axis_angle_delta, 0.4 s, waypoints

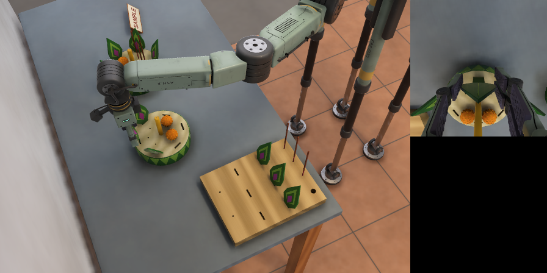R 896 82 836, 0 0 -100, -9 -100 0, 55. Base. Camera 933 844 1913, -17 -51 -84, -90 42 -7

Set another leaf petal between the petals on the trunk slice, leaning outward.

position: 0.0 0.0 -0.8; rotation: -0.11 -0.10 0.99 1.0; gripper: 5.5
base: 0.0 -0.1 0.0
